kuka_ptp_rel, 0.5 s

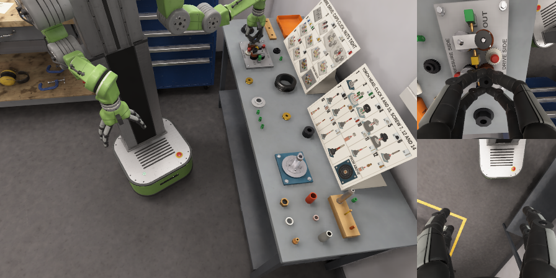R joints -8 -68 96 83 121 147 39, 330 -160 966, 0 0 -100, 0 100 0, 126, tips 18 -74 147, 18 74 147, -18 74 147, -18 -74 147. L joints 91 3 55 43 45 -127 12, 70 677 878, 0 0 -100, -53 -85 0, 0, tips 19 5 146, 18 -6 145, -18 -6 146, -18 5 146. Torso joints 744. Base. Camera 953 -222 1761, -45 32 -83, 55 83 2

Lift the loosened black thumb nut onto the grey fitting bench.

R: PTP_REL {A1 -0.12, A2 0.03, A3 -0.05, A4 -0.09, A5 0.17, A6 -0.25, A7 0.31}
L: PTP_REL {A1 0.00, A2 -1.43, A3 6.68, A4 -8.14, A5 -2.56, A6 4.33, A7 61.18}
